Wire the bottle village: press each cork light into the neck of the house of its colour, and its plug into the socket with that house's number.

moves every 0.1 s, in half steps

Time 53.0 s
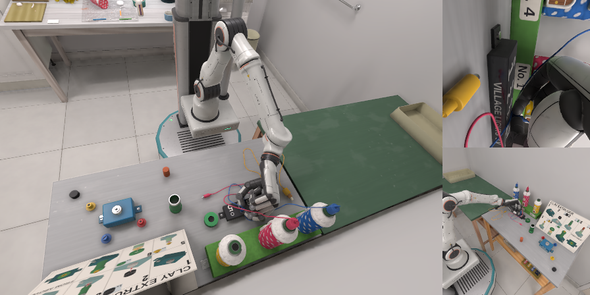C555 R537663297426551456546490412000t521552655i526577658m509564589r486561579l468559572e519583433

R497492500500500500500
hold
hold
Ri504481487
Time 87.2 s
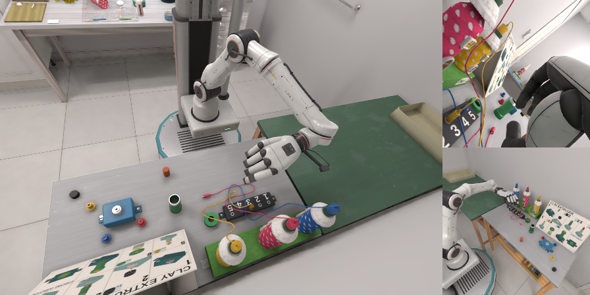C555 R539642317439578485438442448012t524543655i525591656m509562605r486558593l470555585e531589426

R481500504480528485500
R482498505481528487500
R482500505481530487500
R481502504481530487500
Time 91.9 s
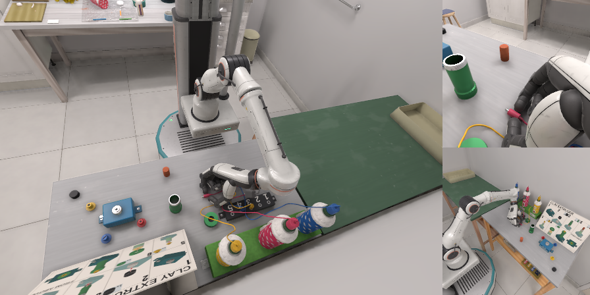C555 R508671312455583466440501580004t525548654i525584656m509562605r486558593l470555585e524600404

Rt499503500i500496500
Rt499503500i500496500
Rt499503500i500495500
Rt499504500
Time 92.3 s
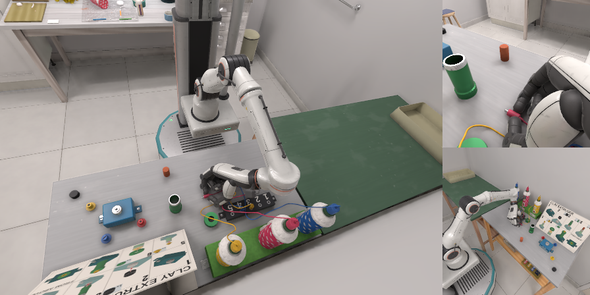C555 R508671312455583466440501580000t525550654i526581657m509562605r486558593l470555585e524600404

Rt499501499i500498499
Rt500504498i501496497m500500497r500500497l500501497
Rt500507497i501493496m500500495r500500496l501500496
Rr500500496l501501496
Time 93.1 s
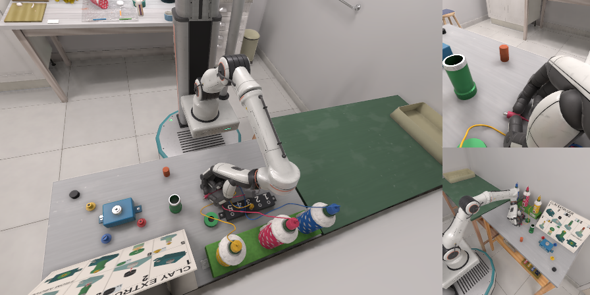C555 R508670313455583466440500580000t524553654i526578656m509562597r486558586l470557577e524599405

R502458510510488508500t501503499i501497499m500500496r500501496l500501497
R507460510519480513500m500500496r499501496l500501497
R509464509523474516500i500496499m500501497l500501498
R510468508521474517500t500505498i500495498m500501497r499502498l500501498
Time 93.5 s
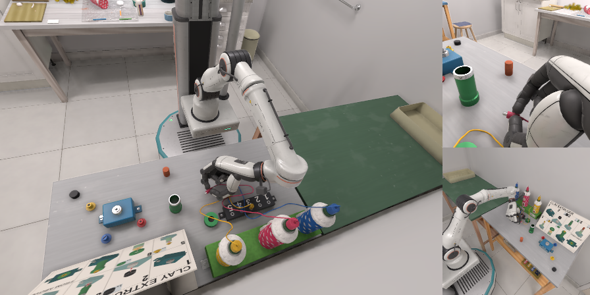C555 R509663315454583469432489572000t524552654i527578656m509562592r486559582l470558574e525597408

R513472505521474517500m500502498r500502498
R515474504521474517500t501506497i501494496m500501498l500501499
R515476504521474517500t501507497i501493496
R515478504521474517500
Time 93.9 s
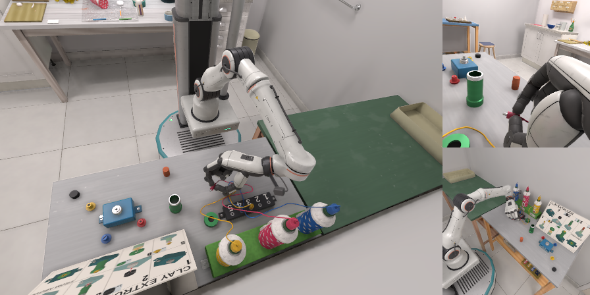C555 R512656316450582473420468551000t524552654i526578656m509564589r486560580l469559572e527596411

R517482503521474517500t501508497
R518482502520474515500
R518482502520474515500
R517484500521474517500
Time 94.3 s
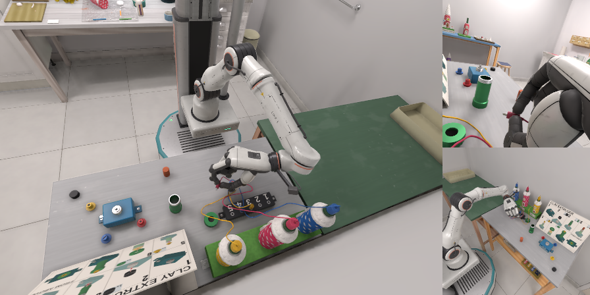C555 R516652317445580476417451528000t524553654i526578657m509564589r486561580l469560572e529594414

R519486499521474517500
R520486501520474515500
R520486501520474515500
R522488499520474515500
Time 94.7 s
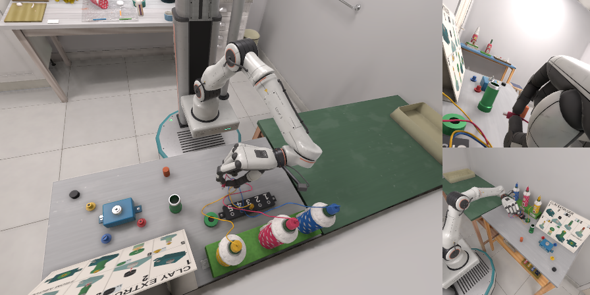C555 R520649316440577478421439502000t524553654i526578657m509564589r486561580l469560572e530592418

R520490498520474515500
R522490499522474514500
R520490498522474514500
R520490498520474515500
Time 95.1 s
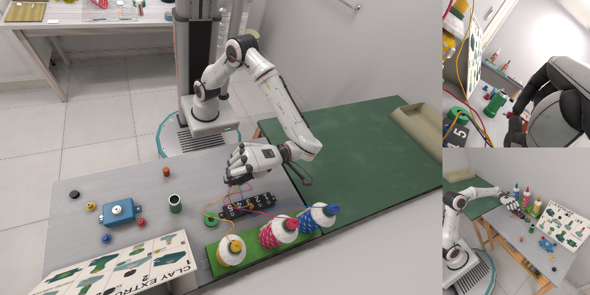C555 R525647316435573478431432477000t524553654i526578657m509564589r486561580l469560572e530591422

R522492499519474513500
R523492498521472512500
R522494497522472514500
R523494498520474515500
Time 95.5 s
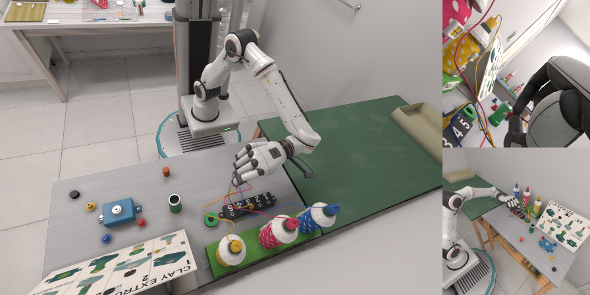C555 R530645315432569477446431452000t524553654i526578657m509564589r486561580l469560572e529588426

R523494498519474513500
R522494497521472512500
R522496497522472514500
R523496498522474514500
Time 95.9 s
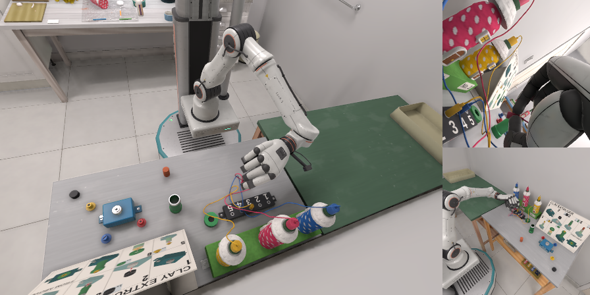C555 R535644314429565474465435432000t524553654i526578657m509564589r486561580l469560572e527586431

R523498498521474512500
R524496496521474512500
R524498496521472512500
R524500496521472512500
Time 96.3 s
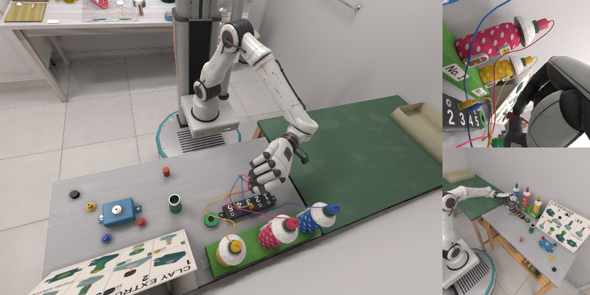C555 R541644313427561471487445418000t524553654i526578657m509564589r486561580l469560572e525584434

R525500497521472512500
R525502497522474514500
R524502496521474512500
R524504496521472512500
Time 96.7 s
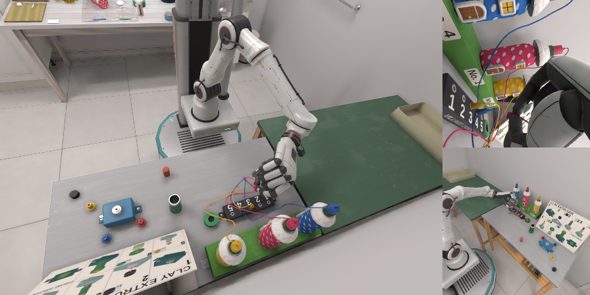C555 R546645311426558466510459409000t524553654i526578657m509564589r486561580l469560572e523583437

R524504496521472512500
R523504494521474512500
R524506493521474512500
R525510494522472514500
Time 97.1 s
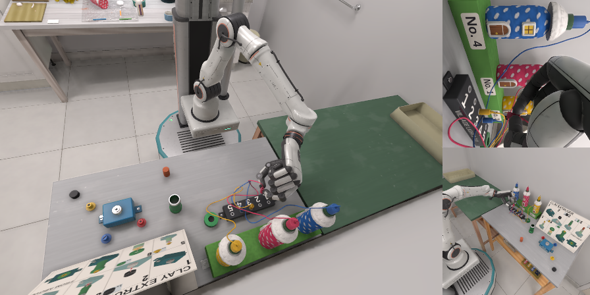C555 R552646309427556461532477408000t524553654i526578657m509564589r486561580l469560572e521582439

R525512494522472514500
R524512493521474512500
R526516492522474511500
R526522492520474511500
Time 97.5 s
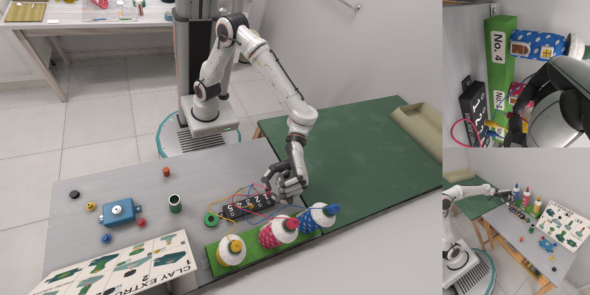C555 R557649308428554456549495413000t524553654i526578657m509564589r486561580l469560572e521582439

R523528491512484506500
R520530491
R511518495t501507497i501493497r500501499
Rt501504498i501496498
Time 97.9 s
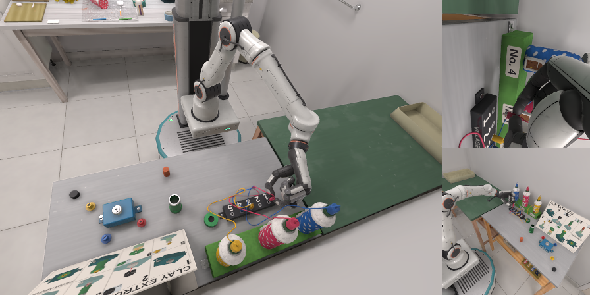C555 R563655305430554454557504418000t524553654i526578657m509564589r486561580l469560572e523583436

Rm500500501r499500500
Rm500500502r500499501l501499501
Rr500499502l501499502
R498500501m500500502
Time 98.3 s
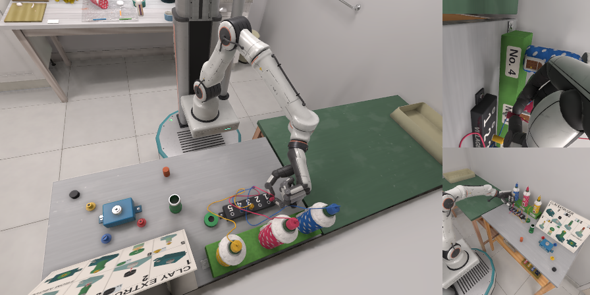C555 R563655306430554454557503418000t524552654i526578657m509564591r486560581l469559573e523583436

R498508501503500500500
R498516501505500504500
R498516501
R498514501
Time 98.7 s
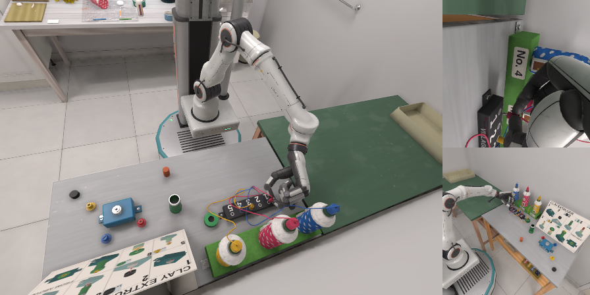C555 R563659306429554455557506418000t524552654i526578657m509564592r486560582l469559574e524584435

R498510501
R498506501
R498504501
R498504501
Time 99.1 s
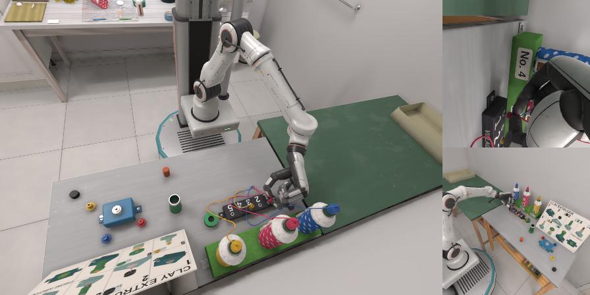C555 R563660306429554455557506418000t524552654i526578657m509564592r486560582l469559574e525584434

R498504501
hold
Rt501505498i501495497m500500499r500501499l500500499
Rt501506498i501494497m500500498r500501498
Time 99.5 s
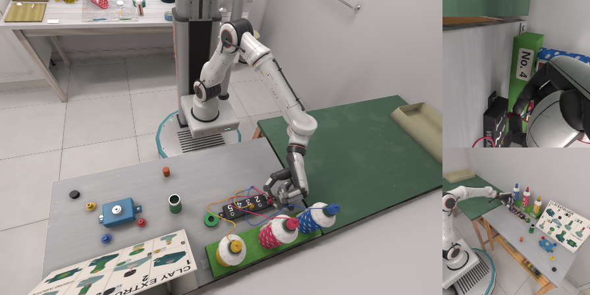C555 R563661306429554455557506418000t524553654i526578657m509564591r486561581l469559574e525584434

Rt501507497i501493496l500501499
R497498502495500496500t502512495i502488494m499500500r499500500l501500500
R497498502487500492500t503518491i504482490m500500501
R497498502482500488500t503519490i504482489m500501500l501500500
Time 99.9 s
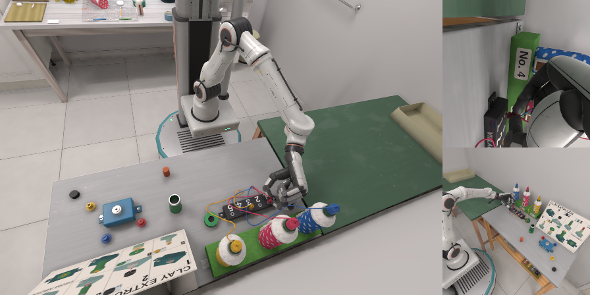C555 R563661306431554451557499418000t524553655i526578657m509564591r485561581l469559573e524583435

R497498502481500487500t503520490i504481489m500500499r500501499
R498500501486500490500i504481488
R499502498m500500499l500500499
R499506498
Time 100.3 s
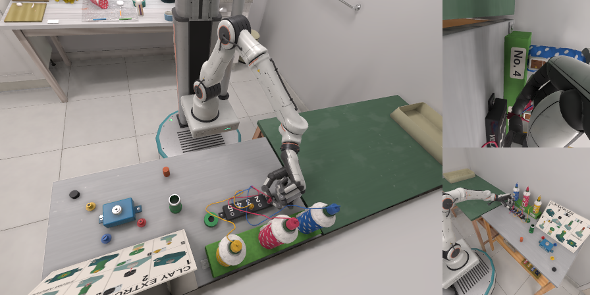C555 R563661306435554447557489418000t524553655i527577657m509564589r486561580l469559573e522583437

R499508498
R500510500
R500512500
R499512498
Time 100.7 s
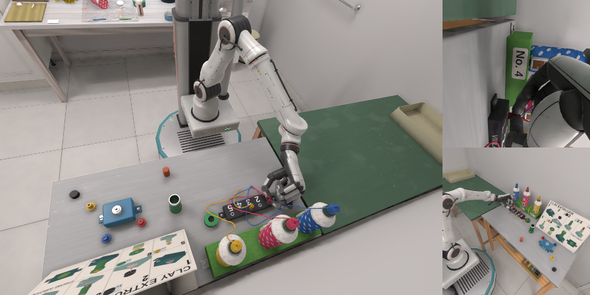C555 R563662306435554447557489418000t522553655i527577657m509564589r486561580l468559572e523583437

R499512498
R499514498
R499516498
R499518498
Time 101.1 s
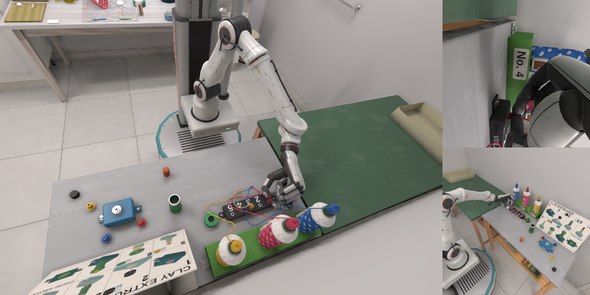C555 R563662306435554447557488418000t521553654i527578657m509564589r486561580l468559572e523583436

R498520497
R498520497
hold
hold
R498512497
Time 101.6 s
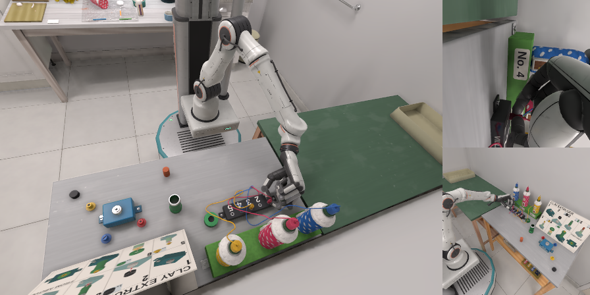C555 R563663306435554447557488418000t520553654i527578657m509564589r486561580l468559572e523583436

R498506497
R498498497
R498494497
R498494497
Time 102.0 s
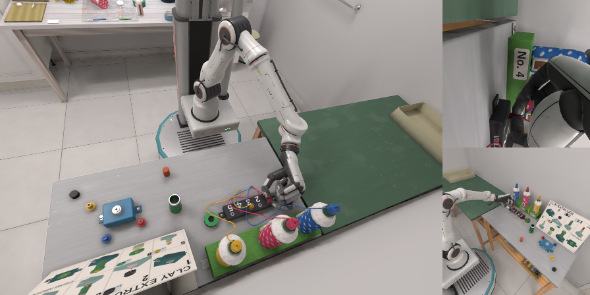C555 R563662306434554447557489418000t521553654i527577657m509564589r486561580l468559572e523583436

hold
hold
R498498501
hold
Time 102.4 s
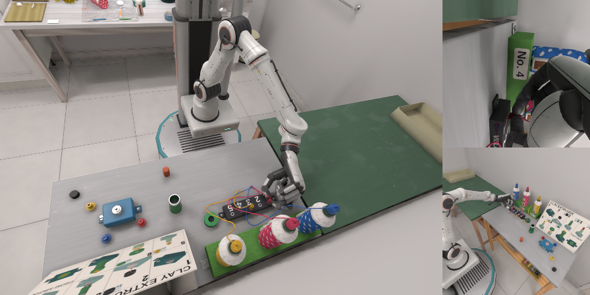C555 R563662306434554447557489418000t522553655i527577658m509564589r486561580l468559572e523583436

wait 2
Rt503512494i502488493
R499498498t500502499i500498499
R499496498t500499500i500501500
Rt500498500i500502500
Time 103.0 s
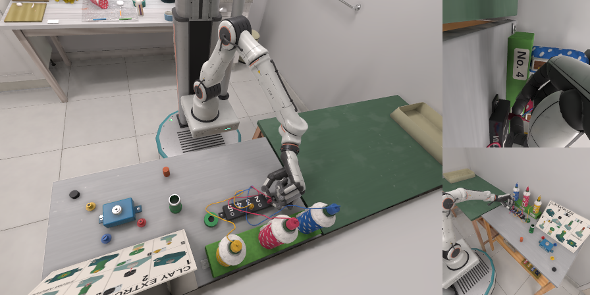C555 R563662306434554447557489418000t521552655i527577657m509564589r486561580l468559572e523583436

Rt500498500i500503500
Rt500497500i500503500
Rt501493500i499508500m500499505r500498503l501498503
Rt502487501i498513499m500499508r500498504l501499505
